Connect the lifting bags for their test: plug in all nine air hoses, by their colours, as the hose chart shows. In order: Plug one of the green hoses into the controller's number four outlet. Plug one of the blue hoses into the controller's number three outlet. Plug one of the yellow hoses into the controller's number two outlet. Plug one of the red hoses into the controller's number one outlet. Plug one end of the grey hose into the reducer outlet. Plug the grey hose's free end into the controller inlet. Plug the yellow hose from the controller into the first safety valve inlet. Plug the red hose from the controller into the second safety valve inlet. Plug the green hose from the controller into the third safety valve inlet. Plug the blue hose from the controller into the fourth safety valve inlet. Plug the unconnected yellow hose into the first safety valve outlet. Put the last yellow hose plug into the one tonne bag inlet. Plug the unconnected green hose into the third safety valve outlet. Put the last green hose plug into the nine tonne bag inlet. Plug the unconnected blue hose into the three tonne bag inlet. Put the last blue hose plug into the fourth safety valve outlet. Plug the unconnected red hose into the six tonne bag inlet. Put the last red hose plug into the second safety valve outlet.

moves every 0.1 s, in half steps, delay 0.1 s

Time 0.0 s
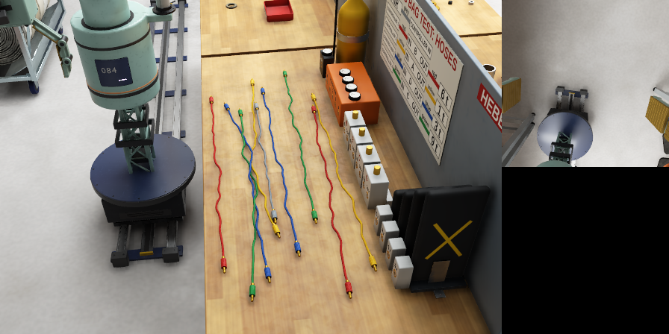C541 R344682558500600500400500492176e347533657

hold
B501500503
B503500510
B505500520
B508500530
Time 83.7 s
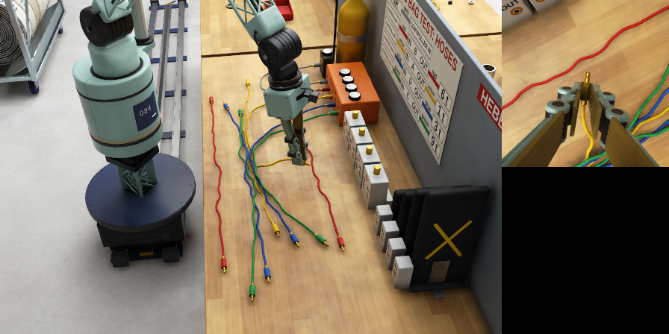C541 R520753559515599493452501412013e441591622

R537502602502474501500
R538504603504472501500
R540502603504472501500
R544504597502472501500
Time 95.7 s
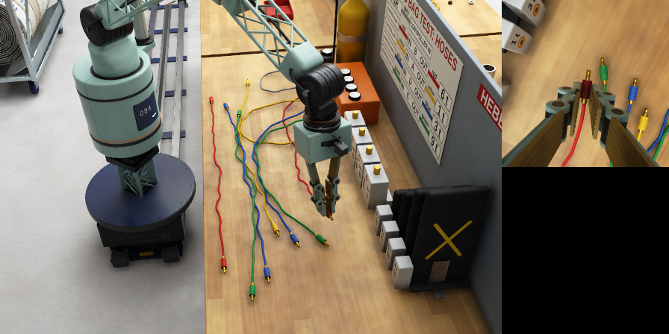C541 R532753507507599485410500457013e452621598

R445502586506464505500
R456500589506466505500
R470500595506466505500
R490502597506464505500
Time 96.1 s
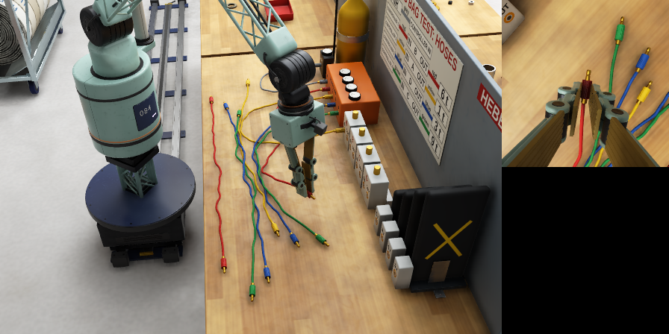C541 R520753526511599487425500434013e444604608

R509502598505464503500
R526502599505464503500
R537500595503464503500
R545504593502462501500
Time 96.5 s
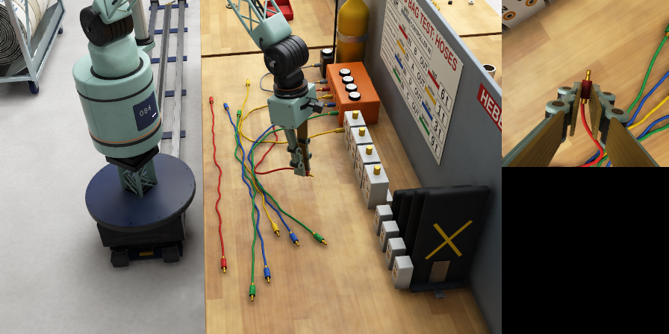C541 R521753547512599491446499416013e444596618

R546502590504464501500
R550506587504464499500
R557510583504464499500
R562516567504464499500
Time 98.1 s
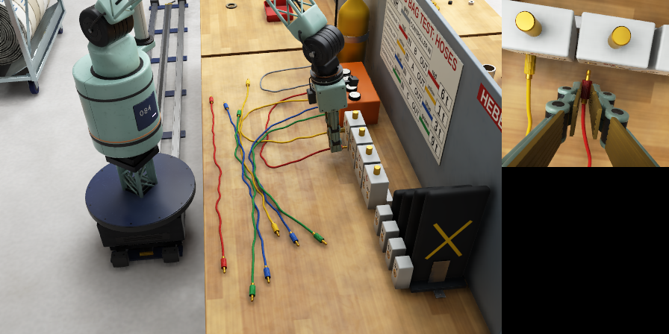C541 R548760578514599501509500400013e460602629

R516500504
R520500504
R520500502
R521500502
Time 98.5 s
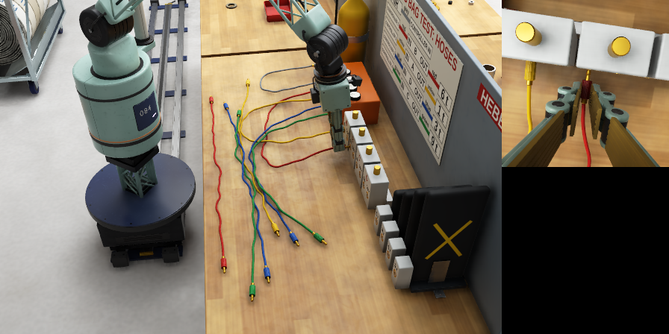C541 R551760579514599501509500400013e461604629

R524502503
R524502503
R526502503
R524502503499500496500
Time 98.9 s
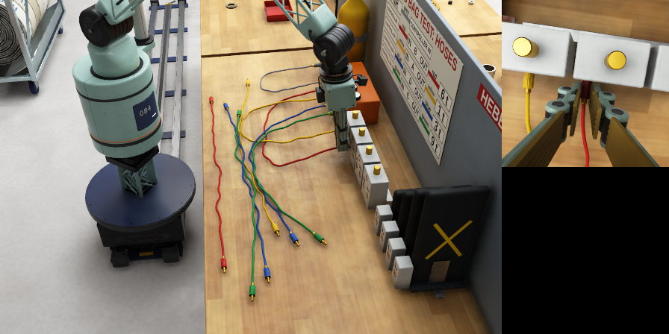C541 R554760579513599502508500400013e464606629

R516502504
R509502501
R501502502
R498502501
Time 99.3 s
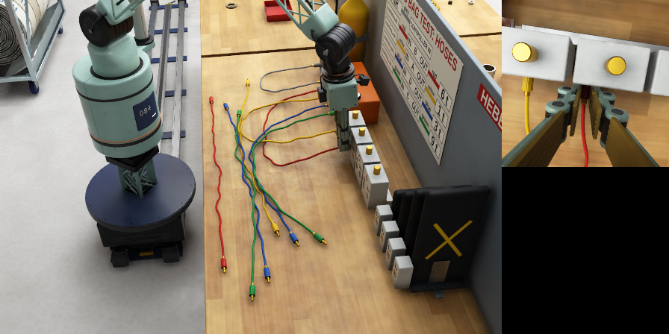C541 R554760579513599501509500400013e464606629

R499500502
R499500502
hold
hold
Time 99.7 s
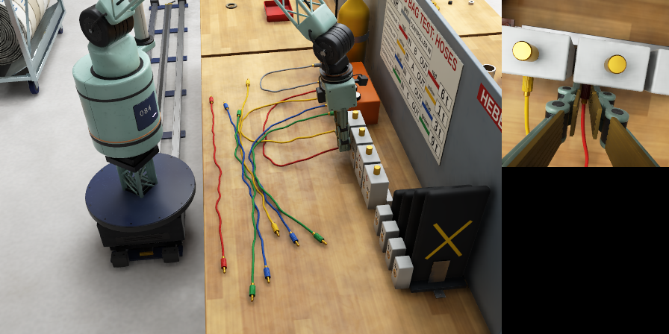C541 R554760579514599500508499400013e463605630

R499500502500500500515
hold
hold
hold
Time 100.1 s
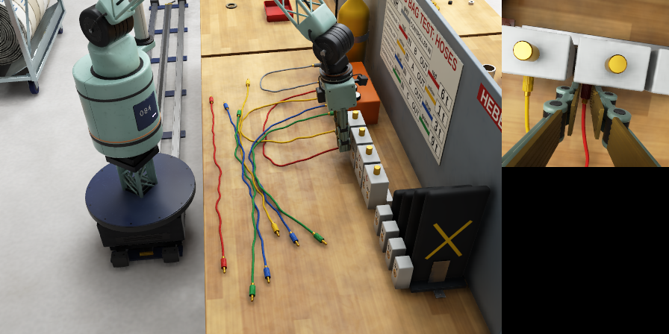C541 R554760579514599500508499400024e463605630

R494492500
R487472500
R477454486502506499500
R470448463502518501500
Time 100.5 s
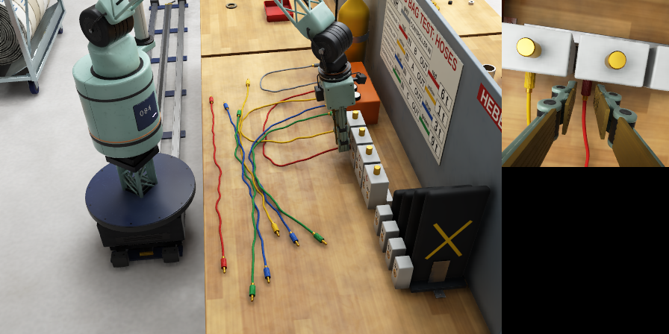C541 R553757579514599500508499400029e461603630

R466458435501526502500
R469478418501526502500
R473496406500526500500
R478504400500528500500
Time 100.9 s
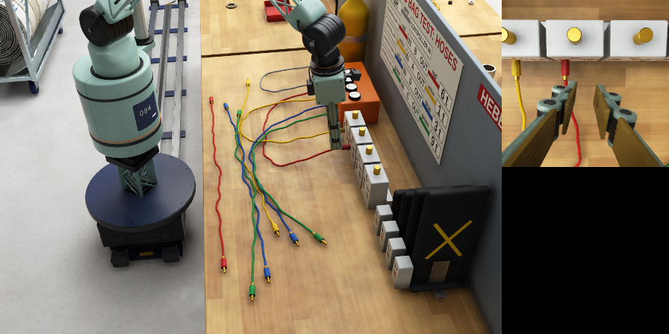C541 R545749564514599499490500401029e454601623

R476508401498528501500
R478510400498528501500
R478510402498528501500
R478510400496528501500
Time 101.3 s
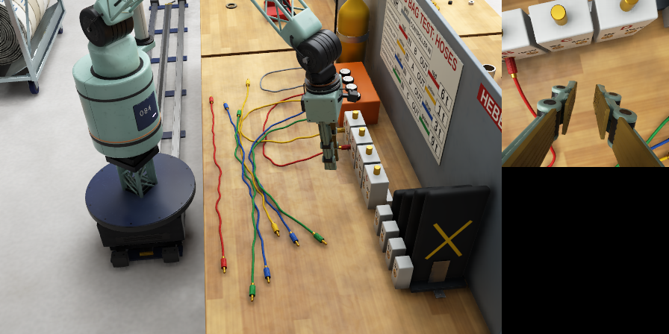C541 R541750545513599497471501404029e453606615

R478510402496528499500
R478510402496526499500
R476510401496526499500
R478510400498528499500
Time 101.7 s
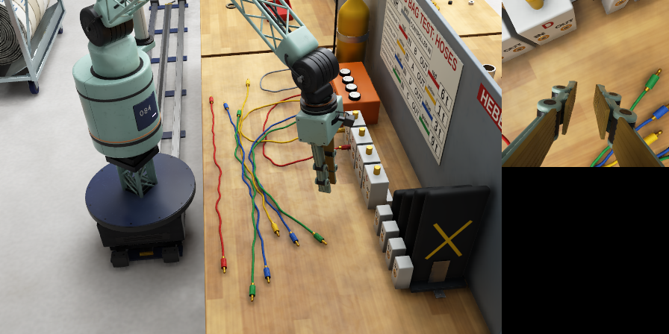C541 R536752524512599495452501412029e451615603

R480508406498528499500
R482510413496528499500
R484506427496528501500
R489504445496528501500
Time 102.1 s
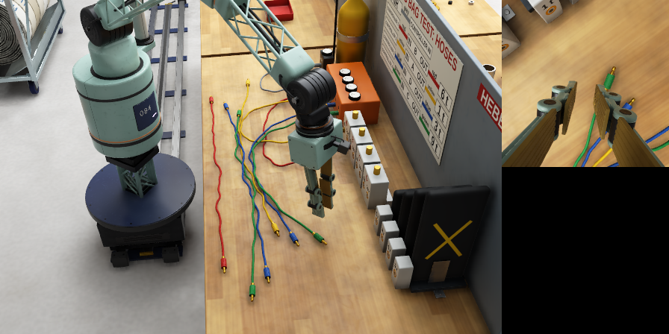C541 R531754503510599493435501424029e450626592

R493506462496522499500
R496502480496516499500
R499500490496510499500
R501500498
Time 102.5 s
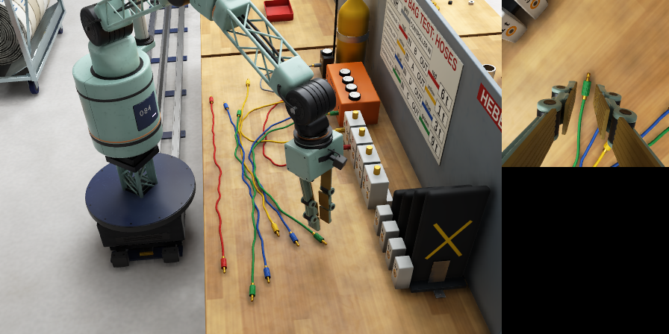C541 R528754494509599491423501436029e450631588

hold
hold
R497518505
R494536508
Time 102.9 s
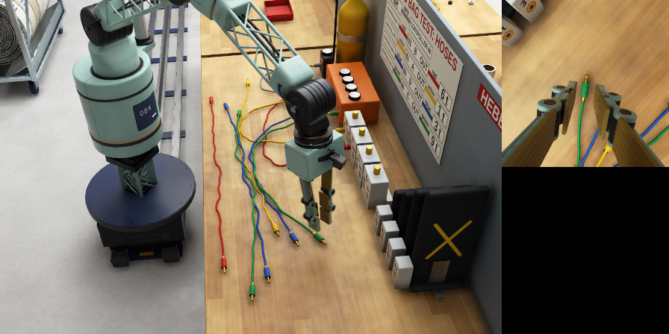C541 R528754494509599489422500438029e450631588

R494546506
R495542506
R497536503
R498530501
